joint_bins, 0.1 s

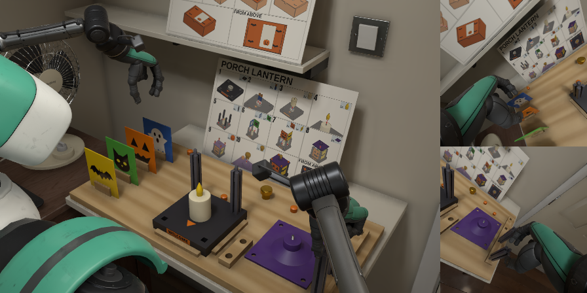R joints 68 91 -53 129 -109 67 -137, 451 -316 1012, 2 1 -100, 100 -1 2, 33, tips 15 23 125, 23 70 126, 7 72 125, -10 40 66, -22 39 59. L joints 127 55 -104 100 82 -71 45, 574 228 1107, 0 1 -100, -100 2 0, 40, tips 15 -19 124, 24 -74 125, 7 -74 125, -10 -41 66, -21 -39 59. Torso joints 242. Base. Camera -119 -508 1556, 69 51 -52, 59 -81 0

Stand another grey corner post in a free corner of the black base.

122 129 123 129 120 120 132 63 128 130 128 128 126 128 128 126 128 128 128 128 128 128 128 128 128 128 128 128 128 128 106 128 128 128 128 128 128 128 128 128 128 128 128 128 128 128 128 128 128 128
